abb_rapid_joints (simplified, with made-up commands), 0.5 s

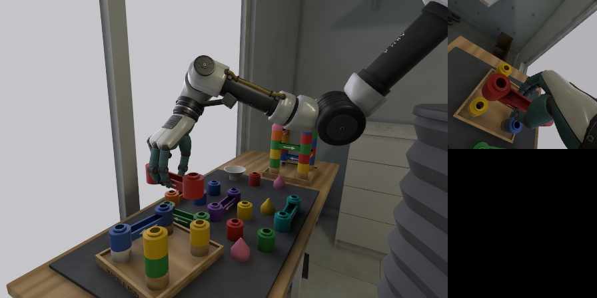R joints 26 19 86 47 -88 -48, 527 -273 193, 0 0 -100, 62 78 0, 26, tips 15 28 124, 24 68 125, 6 69 125, -10 43 56, -22 42 51. Torso joints 457. Base. Camera 433 265 410, -3 -96 -27, -100 2 2
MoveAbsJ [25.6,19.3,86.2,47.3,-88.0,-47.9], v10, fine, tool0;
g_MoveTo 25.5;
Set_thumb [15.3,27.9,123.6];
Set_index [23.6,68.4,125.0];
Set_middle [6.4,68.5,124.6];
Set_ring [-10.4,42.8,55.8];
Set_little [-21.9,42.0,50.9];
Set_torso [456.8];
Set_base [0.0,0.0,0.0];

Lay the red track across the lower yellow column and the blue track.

MoveAbsJ [24.0,19.7,82.7,48.0,-84.4,-51.2], v60, fine, tool0;
g_MoveTo 10.3;
Set_thumb [17.3,49.8,116.6];
Set_index [22.4,57.4,122.0];
Set_middle [5.9,58.5,120.8];
Set_ring [-10.6,43.2,55.6];
Set_little [-21.5,42.0,50.9];
